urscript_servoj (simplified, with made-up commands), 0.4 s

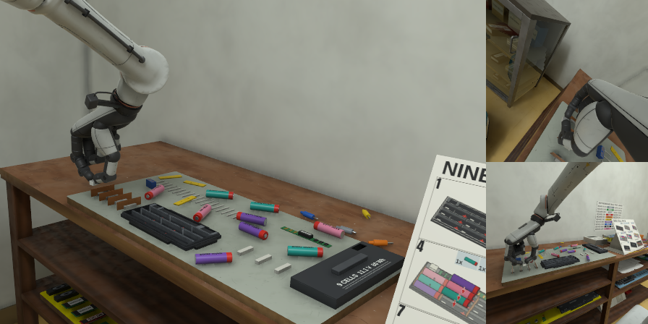R joints -11 13 107 22 73 -123, 513 227 67, -1 0 -100, -4 100 0, 0, tips 24 51 155, 26 79 157, 9 62 92, -14 59 82, -31 59 74. Torso joints 372. Base. Camera -110 -701 437, 74 61 -28, 64 -76 5
servoj([-0.1937, 0.2193, 1.8714, 0.3831, 1.2745, -2.1396])
rq_move(255)
set_thumb([0.024, 0.051, 0.155])
set_index([0.026, 0.079, 0.157])
set_middle([0.009, 0.062, 0.092])
set_ring([-0.014, 0.059, 0.082])
set_little([-0.031, 0.059, 0.074])
set_torso([0.372])
set_base([0.000, 0.000, 0.0000])

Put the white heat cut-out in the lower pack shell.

servoj([-0.1236, 0.0687, 2.0453, 0.5357, 0.8996, -1.6363])
rq_move(254)
set_thumb([0.025, 0.057, 0.152])
set_index([0.027, 0.073, 0.154])
set_middle([0.009, 0.064, 0.090])
set_ring([-0.015, 0.061, 0.080])
set_little([-0.031, 0.059, 0.072])
set_base([0.000, 0.000, 0.0001])
